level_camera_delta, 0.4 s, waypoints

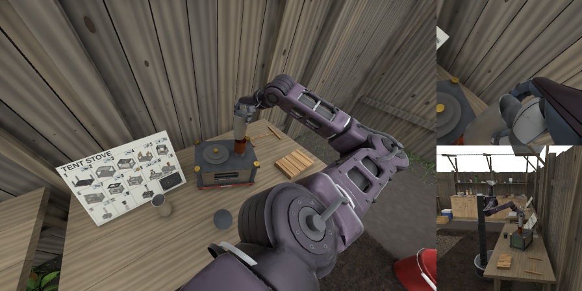R 93 338 483, -8 99 14, -48 -16 86, 48, tips 13 8 105, 20 70 105, 6 69 105, -8 34 48, -18 34 44. Base. Head -52 46. Camera 1434, 0 72 70, 100 0 0

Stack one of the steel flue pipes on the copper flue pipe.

R510505497500500499486t502524496i499488499m500489498r500500500l500500500 B500500500
